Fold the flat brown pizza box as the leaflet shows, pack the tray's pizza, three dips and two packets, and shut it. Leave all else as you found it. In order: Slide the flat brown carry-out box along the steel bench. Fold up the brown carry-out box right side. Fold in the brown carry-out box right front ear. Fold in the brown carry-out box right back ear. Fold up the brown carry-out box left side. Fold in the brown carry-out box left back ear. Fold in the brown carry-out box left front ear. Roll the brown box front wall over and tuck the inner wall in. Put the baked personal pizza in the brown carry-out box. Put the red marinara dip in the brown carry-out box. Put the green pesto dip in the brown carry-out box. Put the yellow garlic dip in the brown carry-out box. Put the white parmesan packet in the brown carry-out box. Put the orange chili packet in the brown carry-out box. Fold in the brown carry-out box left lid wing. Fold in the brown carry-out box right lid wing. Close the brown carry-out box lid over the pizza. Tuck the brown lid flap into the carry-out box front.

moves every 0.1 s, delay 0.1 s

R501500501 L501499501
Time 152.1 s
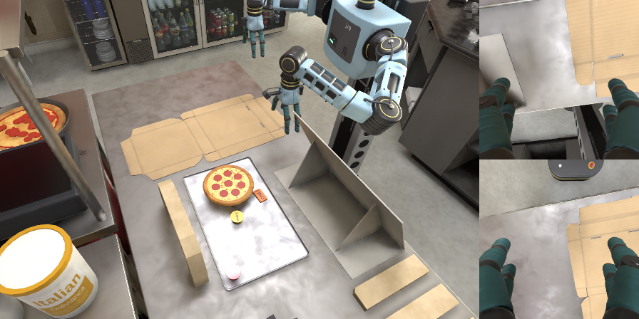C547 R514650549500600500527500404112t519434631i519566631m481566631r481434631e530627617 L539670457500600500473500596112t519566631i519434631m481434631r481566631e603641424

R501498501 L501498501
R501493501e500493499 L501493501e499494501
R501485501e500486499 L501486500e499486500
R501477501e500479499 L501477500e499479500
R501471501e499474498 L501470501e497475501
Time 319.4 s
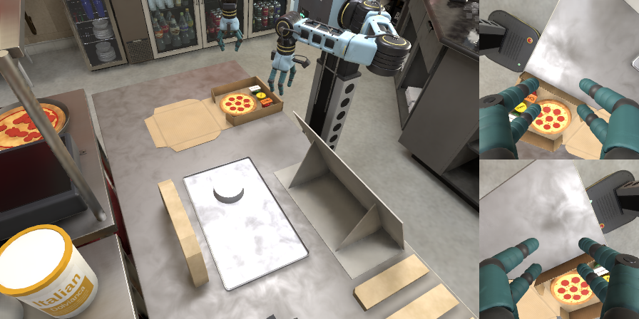C547 R489664578500600500600500495046t519469631i519531631m481531631r481469631e499609654 L537655485500600500445500416047t518531631i519469631m481469631r481531631e602604444

hold
L501500501
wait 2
R510505475495510502500t500505500i500495500m500495500r500505500 L480507492507490503500
R520510448490520504500 L458514484514479507500
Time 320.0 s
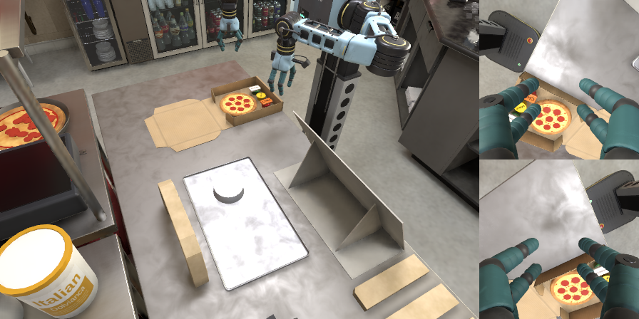C547 R489664577499600499600501492045t519469631i519530631m481531631r481469631e498609653 L536656485499600501447501415047t518531631i519469631m481469631r481531631e601604444

R528514427486527505500r500505500 L441520476520471509500
R531515419485530505500t500505500i500495500m500495500r500505500 L435523472522468511500
R533516417484531505500t500504499i500494499m500494499r500507498 L434523472523467512500
R534515417483532506500t500515496i500478493m500478493r500523492 L434523474523467512500
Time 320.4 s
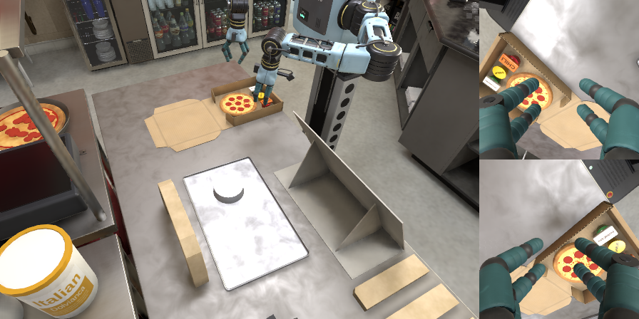C547 R497669551490599487592504461032t519476631i519524631m481525631r481476631e490614634 L515663477487596523477519405047t518531631i519469631m481469631r481531631e596610445

R534515418483532506500t500505499i500492498m500492498r500509498e496518420 L434523475522466512500
R534515418482531506500t500513496i500481493m500480493r500519493e505519417 L434523475522466512500
R534516418482531506500t500493503i500510504m500510504r500489504e514519416 L433524474522466512500
R534516418482531506500i500511504m500511504 L434523474522466513500
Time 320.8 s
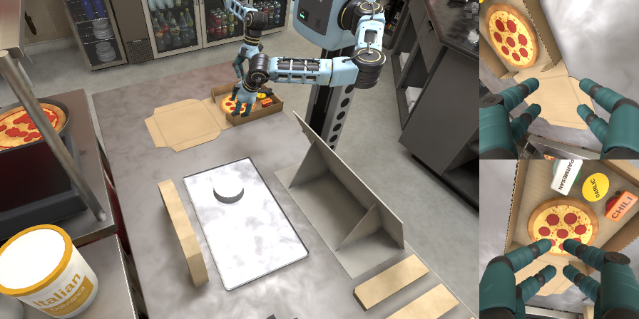C547 R505674527478595477575502434007t519486628i519510627m481510627r481491626e489619614 L495669471468587537505540409047t518531631i519469631m481469631r481531631e590615446

R533516419483531506500t500491503 L435524476522466512500e467525517
R531516425484529506500 L440524478520468511500
R523520447488520504500 L457526485514477509500
R514524471492511503500m500501500 L476528492507486506500
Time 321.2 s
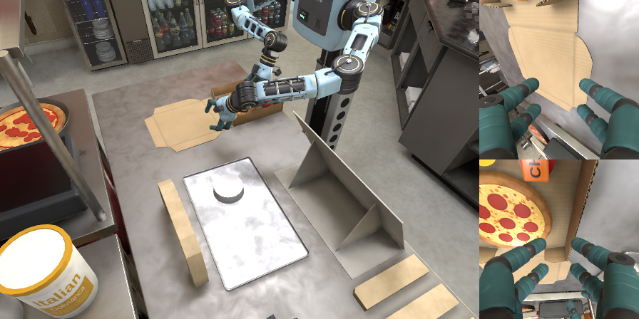C547 R515680498461588472547493412029t519477631i519522631m481523631r481478631e501627582 L472678463443571541531565430047t518531631i519469631m481469631r481531631e578625454

R506527490 L490531499
R502529499 L496531502
R501530501 L499532503
R501529501499500500500 L500530502
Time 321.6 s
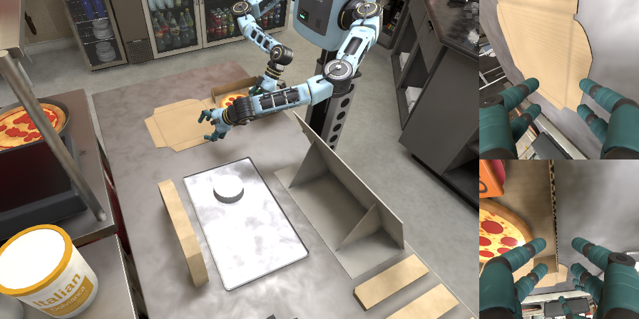C547 R516690496459586471543490410029t519477631i519523631m481523631r481477631e504631579 L469689463439569540532567433047t518531631i519469631m481469631r481531631e575631457

R501521501 L501521502
L501511502
L501503502
hold
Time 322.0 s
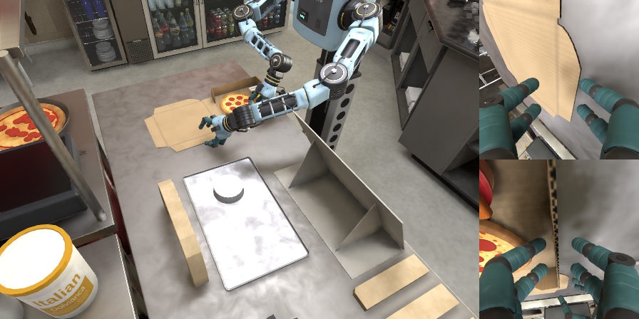C547 R516695495459586470543490410029t519477631i519523631m481523631r481477631e505634579 L469694463439569539532567433047t518531631i519469631m481469631r481531631e574634459

R500500502
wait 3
R499499502
L500499502
hold
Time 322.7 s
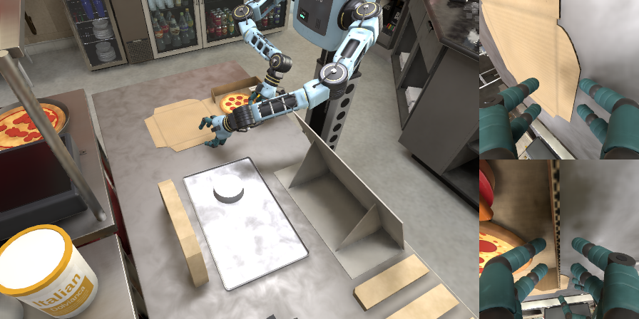C547 R516695496459586470543490411029t519477631i519523631m481523631r481477631e505634580 L469694463439569539533567433047t518531631i519469631m481469631r481531631e574634459

hold
R500500501
hold
hold
Rt500505500i500495500m500495500r500505500
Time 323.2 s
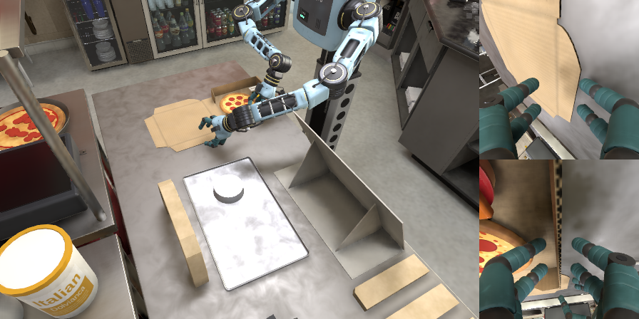C547 R516695496459586470543490410029t519477631i519523631m481523631r481477631e505634580 L469694463439569539533567433047t518531631i519469631m481469631r481531631e574634459

hold
Rt500505500i500494500m500495500r500505500
Rt500505500i500494500m500494500r500505500
Rt500505500i500494500m500495500r500505500
Rt500505500i500494500m500495500r500505500
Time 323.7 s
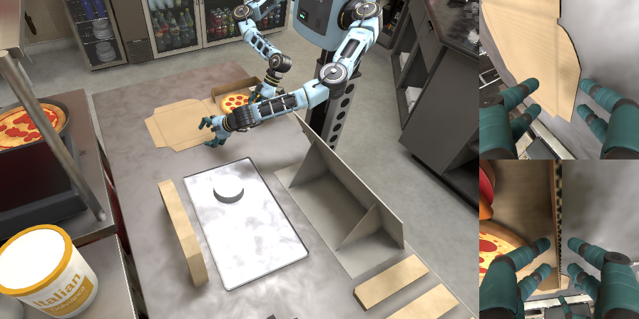C547 R516695496459586470543490410016t519484631i519516631m481517631r481483631e505634580 L469694463439569539533567433047t518531631i519469631m481469631r481531631e574634459

Rt500505500i500494500m500495500r500505500
Rt500505500i500494500m500495500r500505500
Rt500505500i500494500m500495500r500505500
Rt500501500i500494500m500495500r500505500
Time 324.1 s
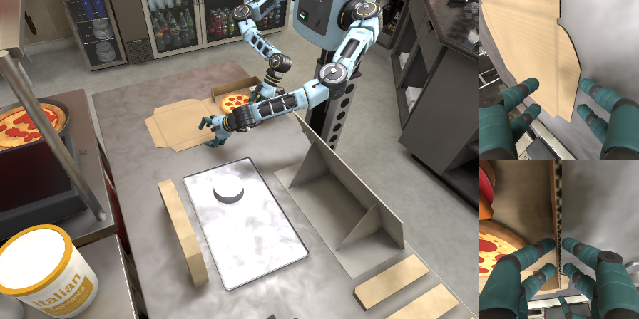C547 R516695496459586470543490410004t519489631i519509631m481511631r481489631e505634580 L469694463439569539533567433047t518531631i519469631m481469631r481531631e574634459

Rm500494500r500505500
Rt500502499i500499499m500499499
Rt500515493i500482490m500482490r500518490
Rt500526485i500467476m500467476r500534476
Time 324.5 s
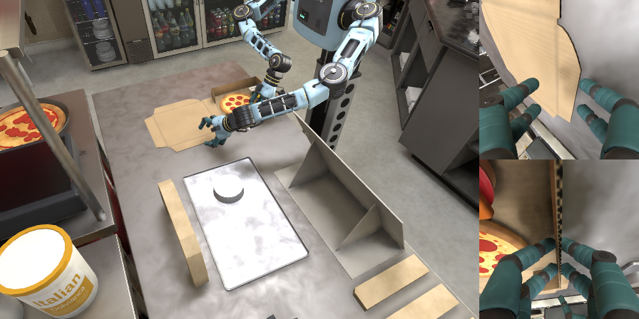C547 R516695496459586470543490410000t519490631i519506631m481508631r481493631e505634580 L469694463439569539533567433047t518531631i519469631m481469631r481531631e574634459

Rt500532477i500458461m500458462r500542461
Rt500531479i500459462r500540464
R501495502498500499500t500530479
R500489504495500498500
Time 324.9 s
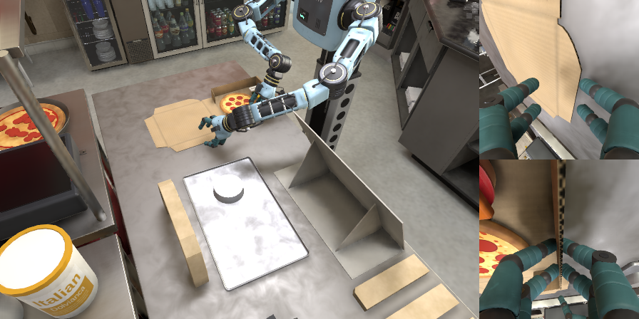C547 R515695496459586470544490411000t518493630i519505630m481507630r481495630e505634580 L469694463439569539533567433047t518531631i519469631m481469631r481531631e574634459

R499484505493500497500
R498481506492500496500
R498483505493501496500e489494513 L499498505
L496498512500499500500
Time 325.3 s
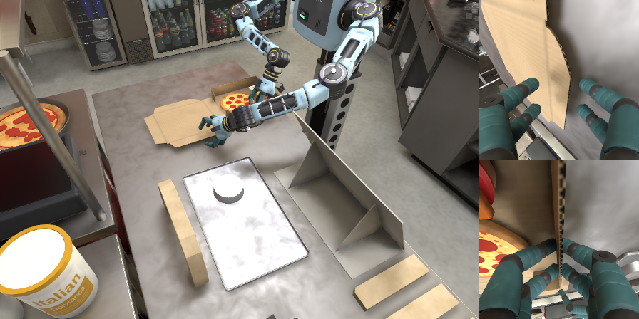C547 R515691497462585464543482412000t518493630i519505630m481507630r481495630e502633583 L469694463439569539533567433047t518531631i519469631m481469631r481531631e574634459

L494498518
R500498502499500500500 L493499521500499500500
R501505500502500501500 L494499518500499500500
R502517497508500504500 L496499512
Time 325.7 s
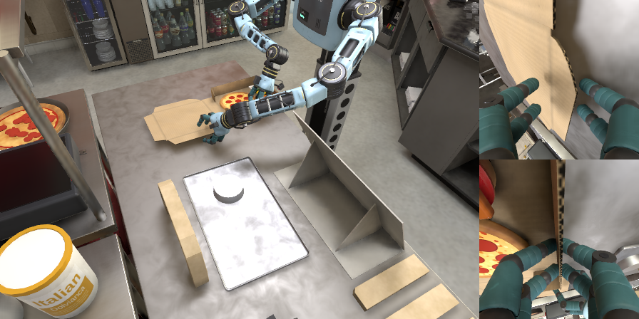C547 R515689497463585462543479412000t518493630i519505630m481507630r481495630e501632585 L467694468439569539533567433047t518531631i519469631m481469631r481531631e573634460

R503522496510500505500
hold
R503507500503500502500 Lr500499500
hold
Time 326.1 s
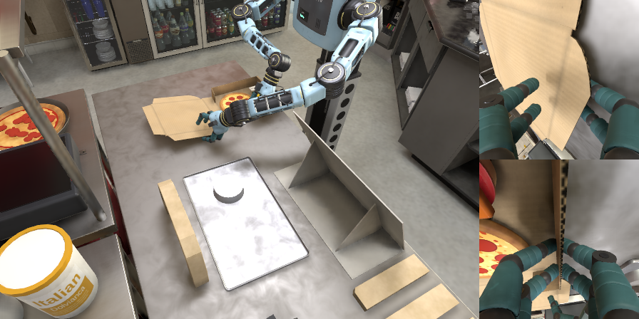C547 R515695496459586470543489410000t518493630i519505631m481507630r481495630e505633580 L466694469439569538534567434048t518532632i519469631m481469631r481532631e572634460

Rt500529480i500459461 Lt500499499
Lt500498499
Rt500523486i500466473m500466474r500532475
Rt500508496i500487493m500487493r500512493
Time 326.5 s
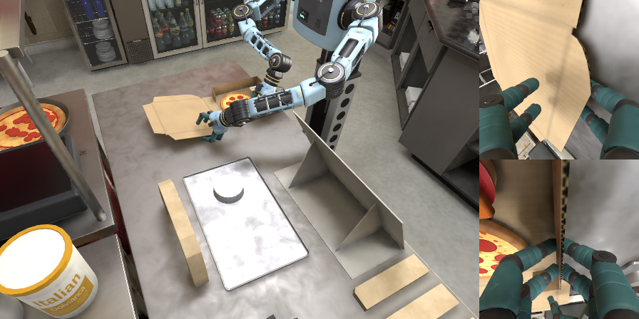C547 R515695496459586470543490410000t518493630i519505630m481507630r481495630e505633580 L466694470439569538534567434048t518532631i519469631m481469631r481532631e572634460

Rt500499500i500501500m500501500r500499500
Rt500497500i500503500m500503500r500497500
Rt500495500i500505500m500505500r500495500 Lt501498500
Rt500485500i500518500m500515500r500484500
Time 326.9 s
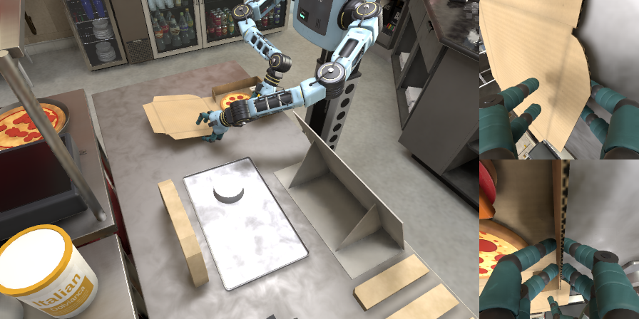C547 R516695496459586470543489410003t518489630i519508631m481510631r481491630e505633580 L466694470439569538534567434047t519532631i519469631m481469631r481531631e572634460

Rt500485501m500515500r500483500
Rt500491501i500512500m500511500r500488501 Lt500498500
Rm500504500r500495500
hold
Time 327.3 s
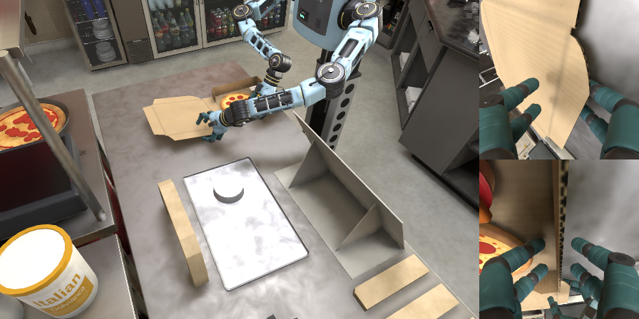C547 R516695496459586470543489410030t518476631i519523631m481523631r481477631e505633580 L466694470439569538534567434046t519531631i519469631m481469631r481531631e572634460

R501496501
R501477502500499500500
R498459503 Lt499499500
R481455506502499499500
R461465510504499498500
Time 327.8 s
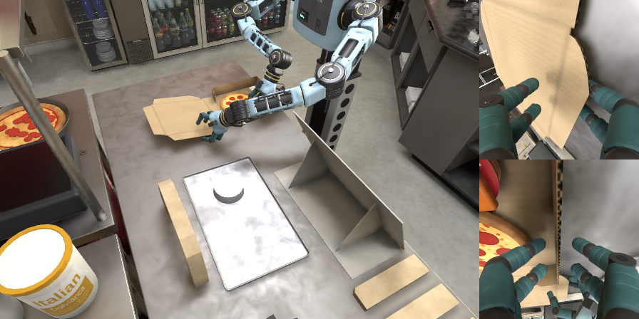C547 R515688496459586470544489411030t518477631i519523631m481523631r481477631e502630581 L466694470439569539533567434046t519531631i519469631m481469631r481531631e572634460

R439480514506499497500
R424491517506499496500e480486526 Lt500499500
R416498518507500495500e483488526
R413500519507500495500e487489520
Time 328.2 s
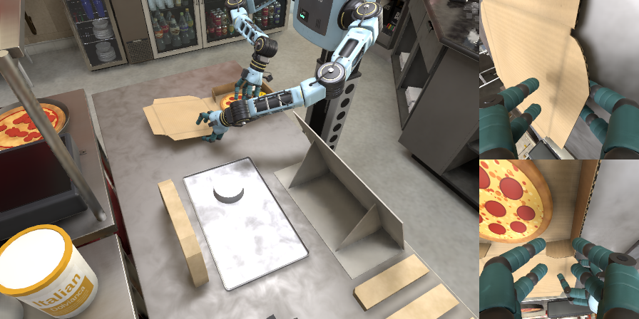C547 R499681500463589474545493411030t518477631i519523631m481523631r481477631e497626587 L466694470439569539533567434046t518531631i519469631m481469631r481531631e572634461

R413501519507500494500
R414502519507500495500 Lt501499500
R423509517506500496500
R437519514505499497500
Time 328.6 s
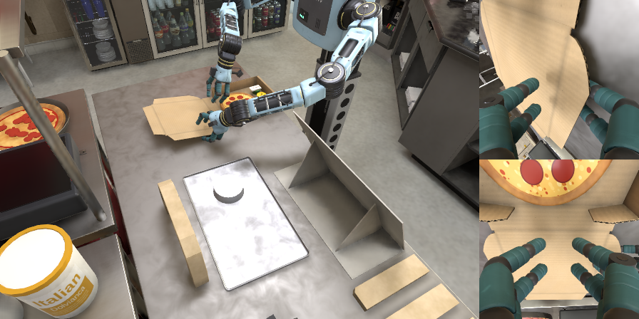C547 R467682507470594483545498411030t518477631i519523631m481523631r481477631e494623592 L466694470439569538534567434047t519531631i519469631m481469631r481531631e572634460

R460533510 Lt500499500
R480544507502500500500
R494545504
R500539502 L501497502t500499500
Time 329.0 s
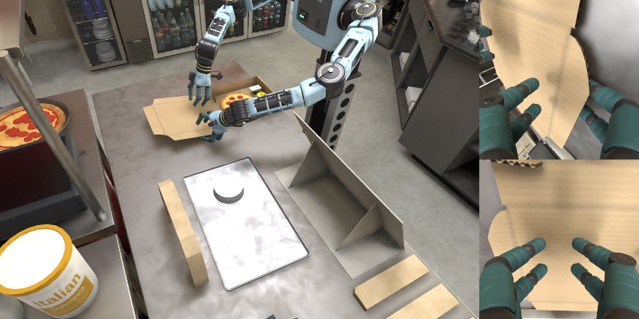C547 R454693510473595486545500411030t518477631i519523631m481523631r481477631e498627588 L466694470439569538534567434047t519531631i519469631m481469631r481531631e573634460

R503525501 L501492502498500499500
L499486503497500498500e496487497
R502513503 L496483508496500498500r500493500
Ri500502502 L492483513496500498500t500494499i500506499m500506499r500493499
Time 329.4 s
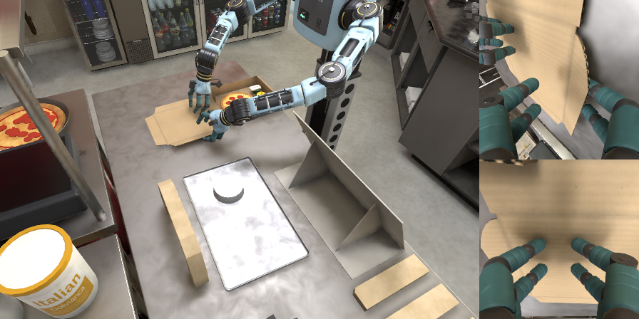C547 R454698510472595486545500411029t518476631i519522629m481523631r481477631e499629587 L466693470439570537534565433050t519534632i519469631m481469631r481538632e572632460

L490486519496500498500t499486497i500516496m500516496r500484497
Rt501502499i500499501m500496499r500504499 L488489522497500498500t499476494i500528491m500528491r500471493
Rt501506498i500493499m500490497r500510497 L487495524497500498500t499465488i500537482m500537483r500460485
Rt500511497i500488497m500485495r500515495 L487499524t500473492i500523490m500522490r500476492
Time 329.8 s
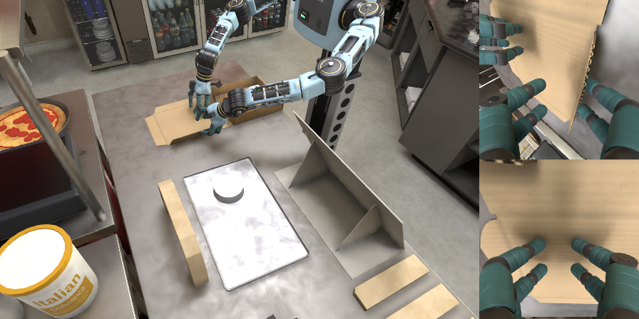C547 R453698510473595486545500411029t518476631i519522629m481523631r481477631e499629586 L464690474440573534536562430036t519534631i519481629m481481628r481528630e570629460

Rt500514497i500483495m500482494r500518494 L489506523498500498500t501505502i500477507m500477507r500516505
Rm500488495r500512496 L491512518498500498500t501520506i500467512r500522507
Rt501506500i500493499m500498500r500503500 L495515511t500518505m500473508
Rt501492504i500515505m500517505r500484505 L497516506
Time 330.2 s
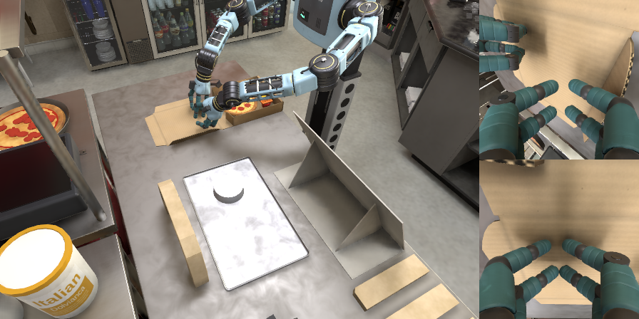C547 R453699512472595487545501411006t518485627i519507626m481506626r481493626e499630586 L460691482442575532536559428033t519527631i519478630m481478630r481524630e565629464

Rt501489504r500484505 L500512502
Rt501488504m500514504 Lr500502500
Rt502490504i500512504
Rt502491504i500513504
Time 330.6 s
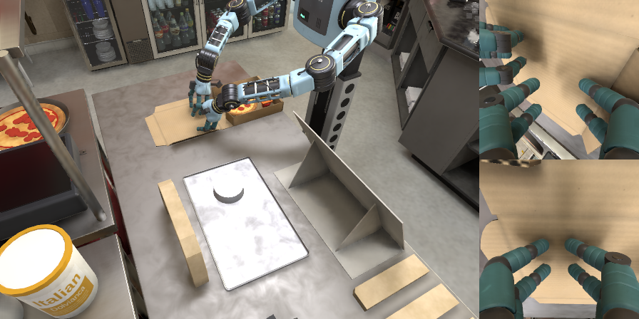C547 R454699511472595487545501411020t518480629i519515629m481522631r481479631e499629586 L460694483442575532537559428045t518530631i519469631m481469631r481531631e564631465

Rt502491503i500513503 L499501500499500500500
Rt502490503i500513503
Ri500513502 Lt500502500
Ri500513502
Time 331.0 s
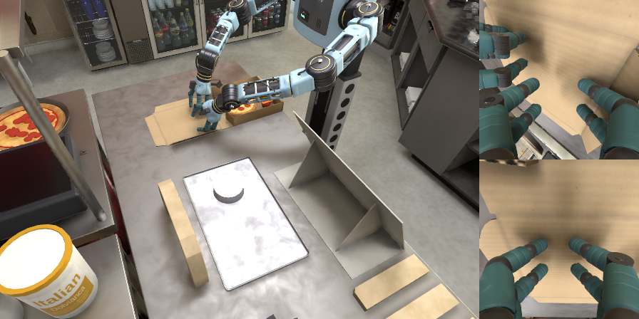C547 R454699510472595487545501411025t518479631i519520630m481523631r481477631e499629586 L460695483442575532537559428045t518530631i519469631m481469631r481531631e564631465

Rt501489503i500513502 L499490501t500503500
L499472501
Ri500510503 L503462493502500501500e509480485
Rt501489502 L511466479504501502500t500499500
